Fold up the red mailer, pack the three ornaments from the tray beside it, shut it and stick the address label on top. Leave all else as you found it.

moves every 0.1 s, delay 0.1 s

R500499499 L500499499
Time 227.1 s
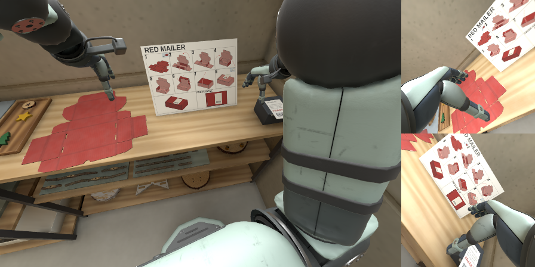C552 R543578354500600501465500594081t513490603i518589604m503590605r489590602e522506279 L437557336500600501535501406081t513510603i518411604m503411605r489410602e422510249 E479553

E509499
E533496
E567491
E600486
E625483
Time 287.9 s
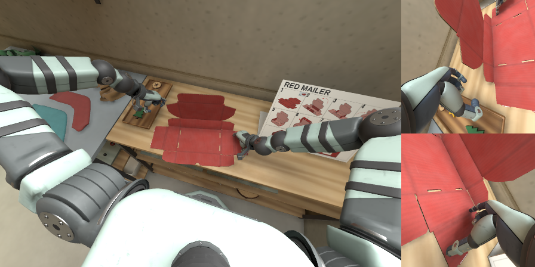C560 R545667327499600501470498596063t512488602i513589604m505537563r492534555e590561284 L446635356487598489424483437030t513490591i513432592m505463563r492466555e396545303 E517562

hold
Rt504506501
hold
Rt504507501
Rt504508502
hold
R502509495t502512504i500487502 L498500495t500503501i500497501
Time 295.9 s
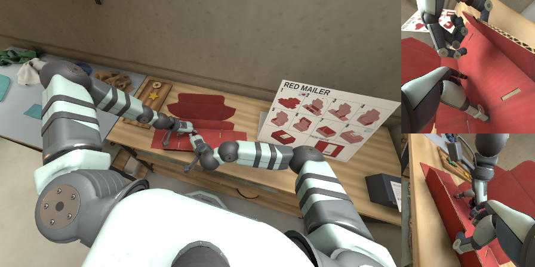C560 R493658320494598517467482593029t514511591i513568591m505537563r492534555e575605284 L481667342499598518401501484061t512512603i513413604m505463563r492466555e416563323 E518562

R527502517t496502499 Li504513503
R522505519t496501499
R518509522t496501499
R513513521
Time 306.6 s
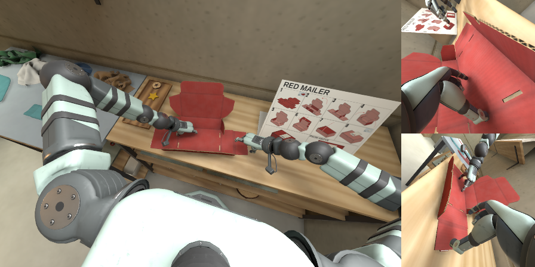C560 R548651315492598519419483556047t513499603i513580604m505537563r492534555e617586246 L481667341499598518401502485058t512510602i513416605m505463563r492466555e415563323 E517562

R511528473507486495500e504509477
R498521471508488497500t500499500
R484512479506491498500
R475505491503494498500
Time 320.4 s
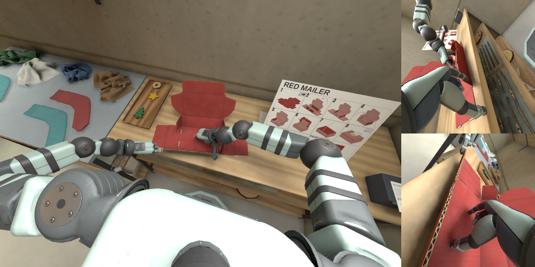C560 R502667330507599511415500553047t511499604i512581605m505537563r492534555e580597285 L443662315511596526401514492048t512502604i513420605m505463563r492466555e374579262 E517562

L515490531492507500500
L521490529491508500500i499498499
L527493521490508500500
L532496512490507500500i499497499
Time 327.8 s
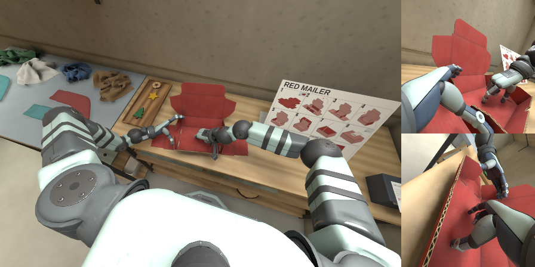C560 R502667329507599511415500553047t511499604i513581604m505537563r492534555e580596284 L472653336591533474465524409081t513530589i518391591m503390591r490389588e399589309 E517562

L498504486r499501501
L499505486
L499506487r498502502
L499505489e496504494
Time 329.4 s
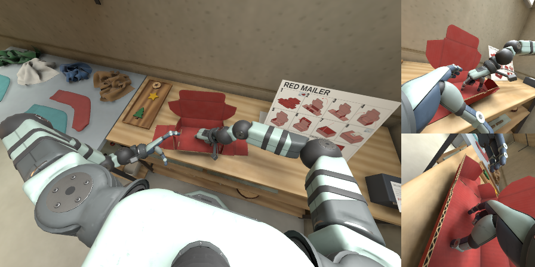C560 R502667329507599511415500553047t511499604i513581604m505537563r492534555e580596285 L469646309590534473465520408081t512530589i518391591m503390591r489390588e387581297 E517562

L498508486
L500511497
Ri500497501 L501508502
hold
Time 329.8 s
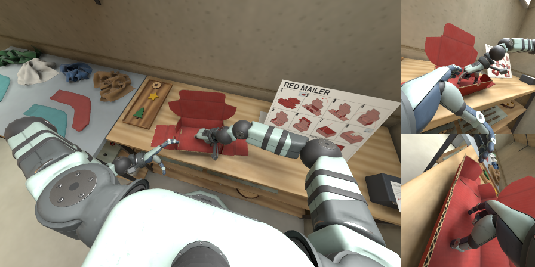C560 R502667330507599511415500553047t511499604i513581604m505537563r492534555e580596285 L468650302590534473465520409081t512530589i518391591m503390591r489390588e388585298 E518562

hold
L500501501
L500506502
L500510504
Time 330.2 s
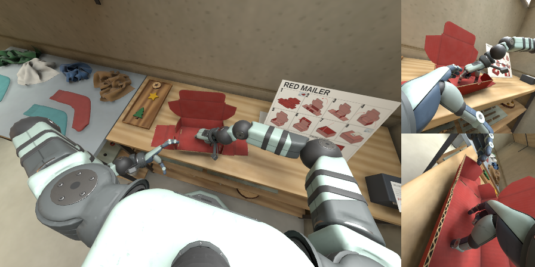C560 R502667329507599511415500552047t511499604i512580605m505537563r492534555e580597285 L468650302590534473465520409081t512530589i518391591m503390591r489390588e389586299 E517562

Ri501498500 L501510508
L502508512
L502508513
Ri502497500 L502506512r497501501
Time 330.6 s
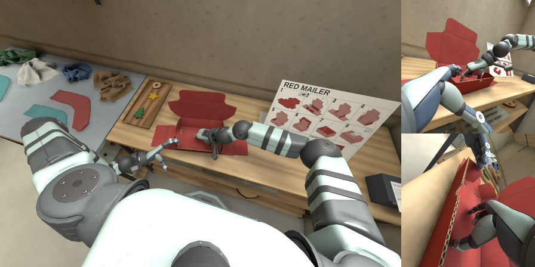C560 R502667329507599511415500552047t511499604i512581604m505537563r492534555e580596285 L468654306590534473465521409081t512530589i518391591m503390591r492389588e391589301 E517562

L501497504
L500487495r496502502
L498480489
L498478489501501501500r500501500e481478480
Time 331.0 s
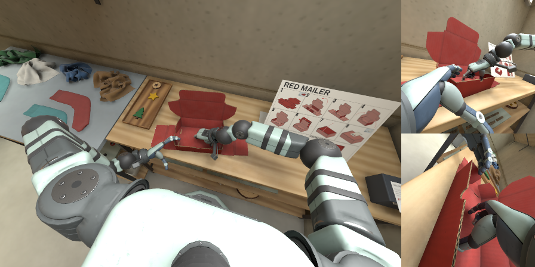C560 R502667329507599510415501553047t511499604i513581604m505537563r492534555e580596285 L469652307590534473465521409081t512530589i518391591m503390591r489390588e391587300 E517562

Ri501497501 L496483498506504504500r501500500e481475479
L494490508510507507500e483478478
L494495511510508508500e485484476
Ri501497501 L495497510509507507500e487490479
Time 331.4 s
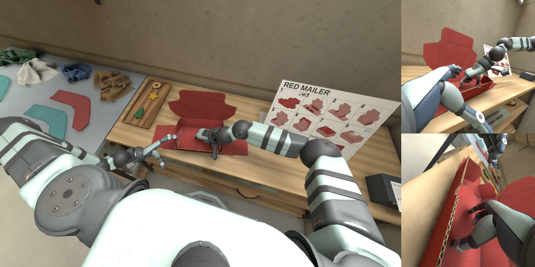C560 R502667330507599511415501553047t511499604i513581604m505537563r492534555e580596285 L467646306587541471459525412081t512530589i518391591m503390591r489390589e383578293 E518562

L496498508507506505500e495493492
L496498509507506505500e504488511
Ri501497501e501505497 L495497512510507508500e512478525
L493496514513509510500
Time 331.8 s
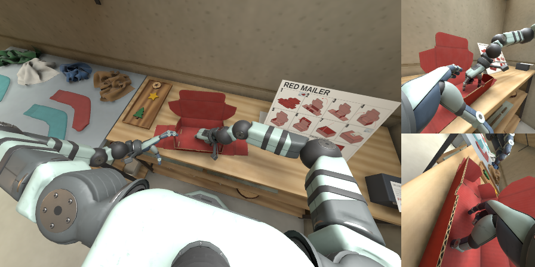C560 R502667330507599511415500553047t511499604i512581604m505537563r492534555e580597285 L465645310580551469449531420081t512530589i518391591m503390591r489390589e381574289 E517562

L492496515514510510500
L492495515514510510500
L493496514514510510500
L493496514514510510500
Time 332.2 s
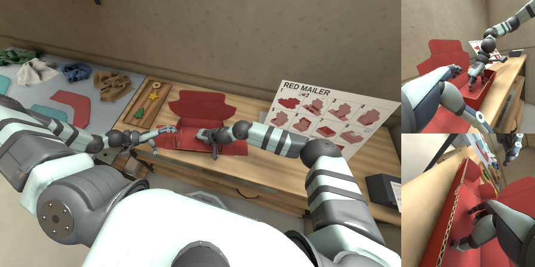C560 R502667329507599511415500553047t511499604i513580605m505537563r492534555e580596285 L461644316567568470434537435081t512530589i518391591m503390591r489390589e388562299 E517562

L493496514513510510500
L493496514513510510500
L493496514514510510500
L493496513514510511500
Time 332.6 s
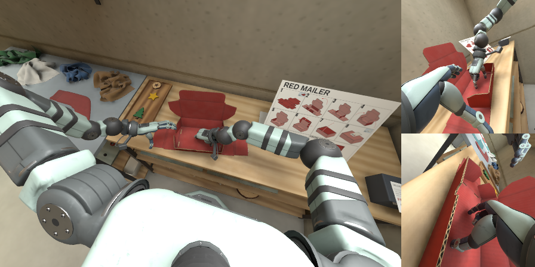C560 R502667329507599511415500553047t511499604i513580605m505537563r492534555e580596285 L458643322552582477420538453081t512530589i518391591m503390591r489390589e394553305 E517562

L493496513513510511500
L493497513513510510500
L493497514514510510500
L493497514514510510500
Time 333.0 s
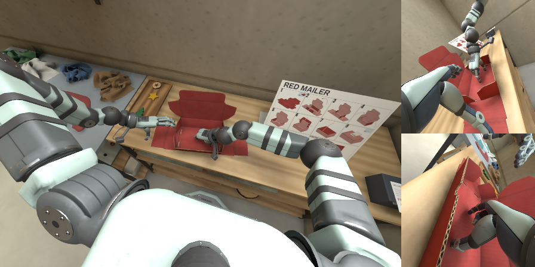C560 R502667329507599511415500553047t511499604i513580605m505537563r492534555e580596285 L454641328536592488409532473081t512530589i518391591m503390591r489390589e401544308 E517562

L493497513514510510500e512484501
L492497513513510510500e512485500
L492497513513510510500e514486501
L493497512512509509500
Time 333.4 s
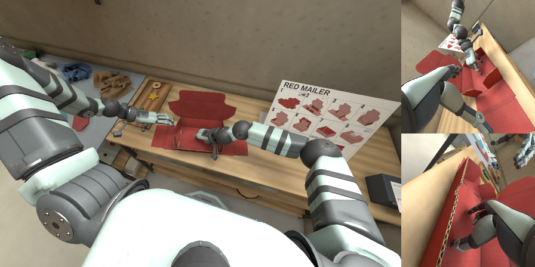C560 R502667329507599511415500553047t511499604i512580605m505537563r492534555e580596285 L450640334522598503403522493081t512530589i518391591m503390591r489390589e407537309 E517562

Ri501498500 L497498507508505506500
L499500503
hold
hold
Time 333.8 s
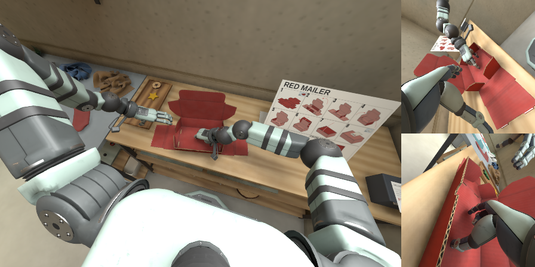C560 R502667329507599511415500553047t511499604i513581604m505537563r492534555e580596285 L448639338514598514401513503081t512530589i518391591m503390591r489390589e411533309 E517562

hold
Ri501498501 Lt500498503i499503503m500508504r500502501
Lt502493507i497509508m500536506r500519507
Lt502487510i496516511m501563489r500558501
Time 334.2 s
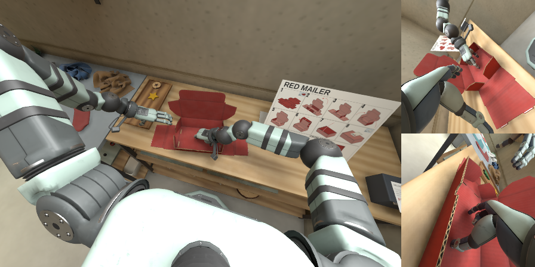C560 R502667329507599511415500553047t511499604i513581604m505537563r492534555e580596285 L448639338514598514401513503081t512529591i517392592m503395594r489391590e411533309 E517562

Lt500483511i496517510m502560474r502570477
Lt500487508m502537468r503554462
Li499506503
Lt499497501r501505485
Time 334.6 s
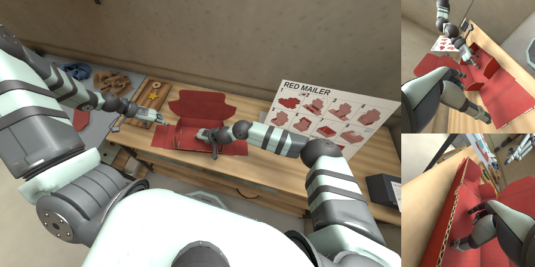C560 R502667329507599511415500553047t511499604i513581605m505537563r492534555e580596285 L448639338514598514401513503065t513512603i513409603m505461569r491464567e411533309 E517562

Lm500502495r500501494
L499501500t499498501i500503501m500501497r500500496
L496508500t500495502i500506502
L493515500t500492501i500508501
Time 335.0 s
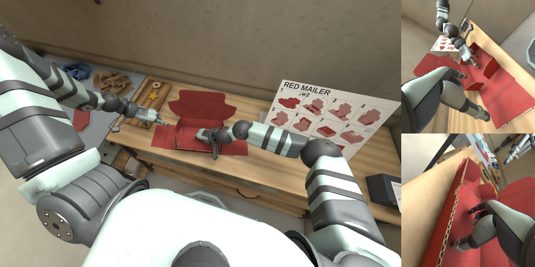C560 R502667329507599511415500553047t511499604i513581605m505537563r492534555e580596285 L448640338514598514401513503060t513510603i513412604m505463563r492466556e411534309 E518562

L491520501t500490497i500510496
L490522501t500489491i500510491
L490525501t500489488i500510487
L491527501t500491490i500507491
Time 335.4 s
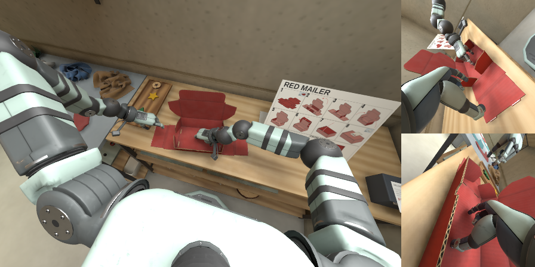C560 R502667329507599511415500553047t511499604i513581605m505537563r492534555e580596285 L444648338514598513401513503040t513497600i513426599m505463562r492466556e409540312 E517562

L493526501t500492499i501507499m500500499r500500499
L494524501t500500498i500499499m500501500r500499500
L494522501t500498498i500500499m500501500r500499500
L495518500t500491497i501509496m500500499r500500499
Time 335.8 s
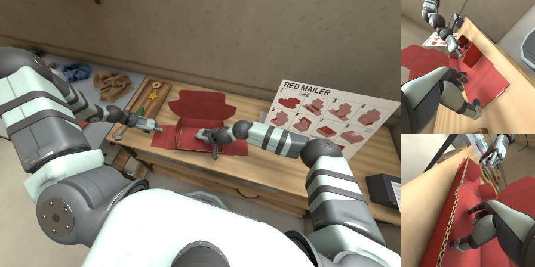C560 R502667329507599511415500553047t511499604i513581605m505537563r492534555e580596284 L441659339514598513401513503030t513490594i513432594m505464562r492466555e406550314 E517562

L497511500t501480496i503520493m500500497r500500497
Lt500501499i500500499m500499500r500501500
Li499492501
Li498487502m500500502r500500502
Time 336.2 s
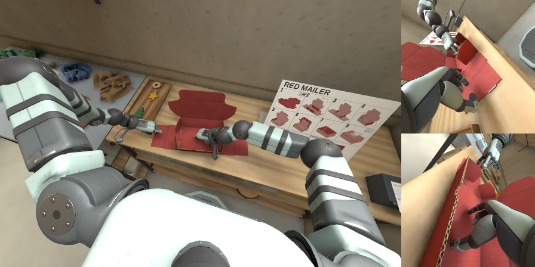C560 R502667329507599511415500553047t511499604i513581605m505537563r492534555e580596284 L440663339514598514401513503016t513480591i515441590m505463561r492466554e405555315 E518562

hold
L501501500
L501507500t500501500
L501513499
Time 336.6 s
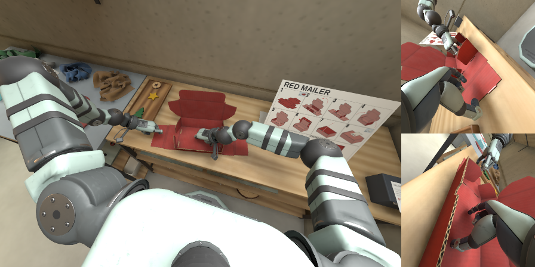C560 R502667329507599511415500553047t511499604i513581605m505537563r492534555e580596285 L440663339513598514401513503029t513489591i513432591m505463562r492466555e405555315 E518562

L502516499
L502515500
Ri501497500
L500502500
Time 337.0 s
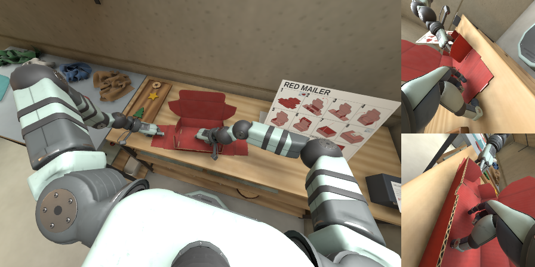C560 R502667329507599511415500553047t511499604i513581605m505537563r492534555e580596285 L440669339514598513401513503029t513489591i513432591m505463562r492466555e406561317 E517562

Lt499501500
hold
L501501500
L504501500t500501500
L508501499t500501500
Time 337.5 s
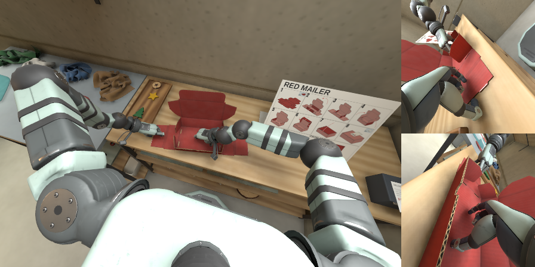C560 R502667329507599511415501553047t511499604i513581604m505537563r492534555e580596285 L440669339513598514401513503029t512489591i513432591m505463562r492466555e406561317 E517562

L511500499
L510500498
L507500499t501500500
hold
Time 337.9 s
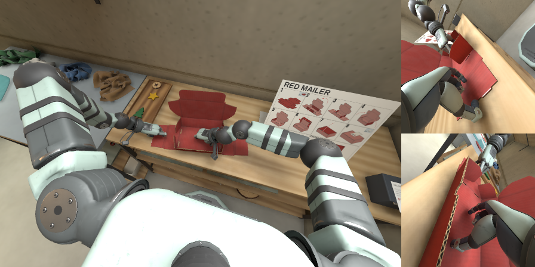C560 R502667329507599511415501553047t511499604i513581604m505537563r492534555e580596285 L443669338513598514401512503031t512491591i513432591m505463562r492466555e407561318 E517562

Ri502497501 Lt502498499
Lt502497499
hold
L504501499t502496499
L503501499499500498500
L503499499499500494500
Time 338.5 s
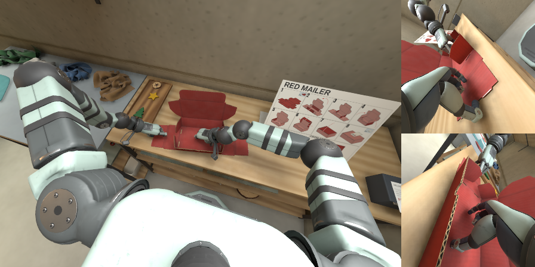C560 R503667329507599511415500553047t511499604i513580604m505537563r492534555e581596285 L444669339512598514401512503031t513491591i513432591m505463562r492466555e408560318 E517562

L504496499500500490500t502496499
L504493499500500487500
Ri501498501 L504490499499500484500
L504487499499501482500t501495498
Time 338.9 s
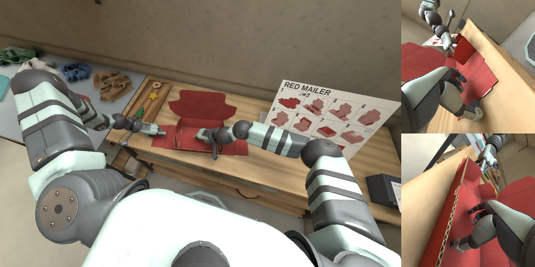C560 R503667329507599511415500553047t511499604i513580604m505537563r492534555e581596284 L443668338523596513403523503031t513491591i513432591m505463562r492466555e404564315 E517562

L505486499500501483500
L507486499500500489500
L510486499t501494497
L514487498500500500500
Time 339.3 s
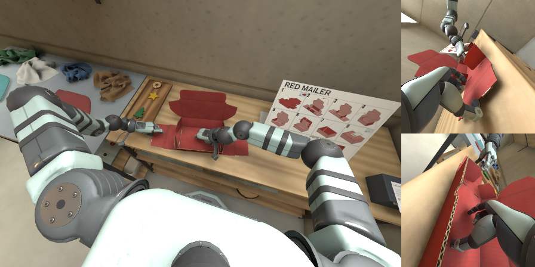C560 R503667329507599511415500553047t511499604i513580605m505537563r492534555e582596284 L444663338542590512409542503030t513490591i513432591m505463562r492466555e398570310 E518562

Ri501499501 L515488498500500502500
L517491498500500503500e505484503
Ri502501500 L517494498500500503500
Ri502502500 L519499498500501504500t501498499
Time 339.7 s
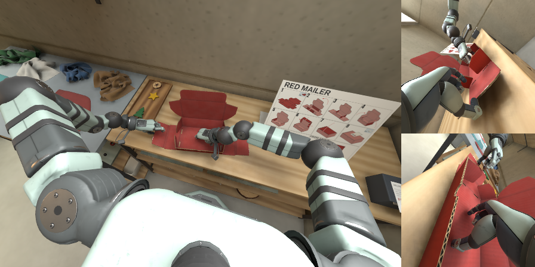C560 R503667330506599511415499553045t510500604i512578605m505537563r492534555e581596284 L446658338539591513408539503027t513487590i513432591m505463562r492466555e399563311 E517562

L520504498500501505500
L519510498500500504500t502501500
Ri503502499 L517516498499500503500t502503501
L513522499499500503500t502507503
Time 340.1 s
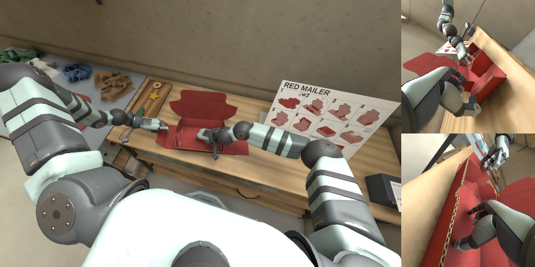C560 R503667330507599512415500553045t509501603i512580605m505537563r492534555e581597285 L451656339532594514405532504022t512482588i513432591m505463562r492466555e403557314 E518562

L511524499t502510504
R501502504500500500500i501500500 L498502504499500500500t502513505i500503500
Lt502509502
L497489501501500498500t501502501
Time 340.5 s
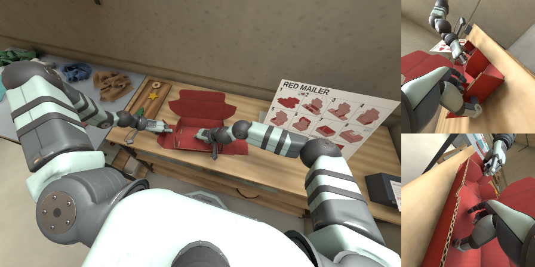C561 R502667329508599511415501552043t510503603i515582604m505537563r492534555e580596285 L453658338528595513404528504027t514487590i513432591m505463562r492466555e404557315 E517562

Rt501506500 L500498495
R501502497500500501500i499499501
R502504497500501502500 Lt500498500
R504507495499502502500i498498501
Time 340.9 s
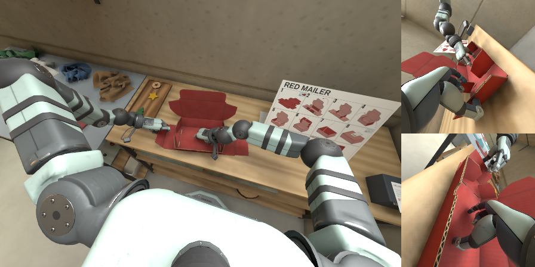C561 R503667329508599511415501553042t511504603i514582604m505537563r492534555e580596284 L453656338530594513405530504028t515490591i513434591m505463562r492466555e404556313 E518562

R505508494499502502500i499499500 Lt500497499
R504508495t503502501 L501499499
Rt505501501 Lt500497499
Rt505500502 Lt499498499
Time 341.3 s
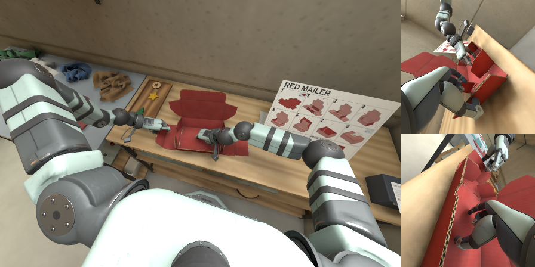C561 R503667329506599510416499555038t509508603i513580605m505537563r492534555e582596283 L453656338530594514405530504026t515488591i513434591m505463562r492466555e404556313 E518562

Rt505499502
Lt499498500
R503510497t505498501
R503511497
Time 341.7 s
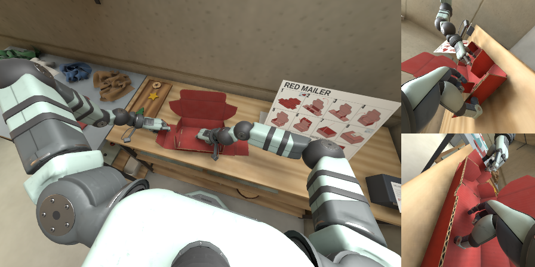C561 R503667329506599510416500555038t509508604i513580605m505537563r492534555e582596283 L453656338530594514405530504025t514486590i513434591m505463562r492466555e404556313 E518562

R504512496t505497501 Lt500499500
R504512496
Rt506497501
Rt506496501
Lt499500500
Rt506496501 L501501499500500499500
Rt507495501 L502502498500500498500
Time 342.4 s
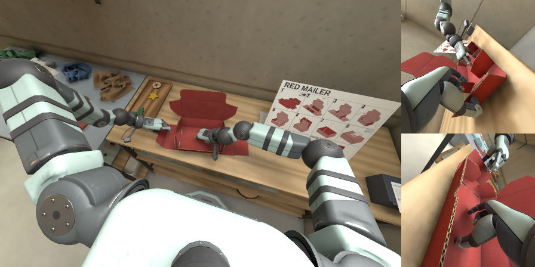C561 R503667329507599510416500555039t508507604i513580605m505537563r492534555e581596284 L453656338530594514405530504024t513486590i513434591m505463562r492466555e404556314 E517562

L503504497500500498500t501500500
Rt507494500 L503505497499500498500t501500500
Rt507493500 L503505497
L503504497500499499500
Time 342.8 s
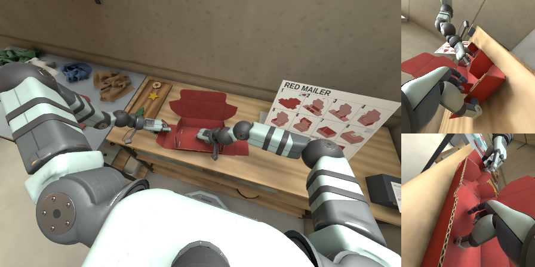C561 R503667329507599510416500555040t508506604i513580605m505537563r492534555e581596284 L454658337533593513406533504025t513486590i513434591m505463562r492466555e403559313 E518562

Rt506493500 L504504498t501500500
Rt506493500 L504505498500500500500
Rt507492500 L504505499
hold
